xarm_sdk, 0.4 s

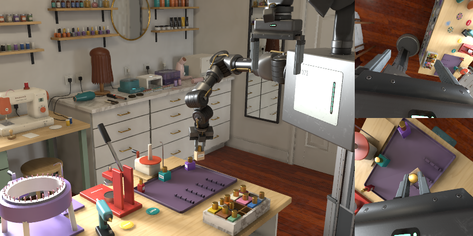R 276 -616 211, -9 -37 -92, -97 25 0, 21. L 400 149 724, 0 0 -100, 45 -89 0, 110. Base. Camera 981 988 881, -33 -90 -28, -94 35 -1
right.set_servo_cartesian([275.7, -615.7, 211.3, -179.7, -22.7, -104.7])
right.set_gripper_position(160)
left.set_servo_cartesian([400.4, 148.6, 724.2, -179.8, 0.1, 27.0])
left.set_gripper_position(850)
base.move(0.0, 0.0, 0.0)

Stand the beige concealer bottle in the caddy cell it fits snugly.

right.set_servo_cartesian([258.9, -513.1, 206.5, -180.2, -22.3, -100.9])
right.set_gripper_position(0)
left.set_servo_cartesian([400.3, 149.3, 724.1, -179.8, 0.1, 27.0])
base.move(0.1, -0.1, 0.0)
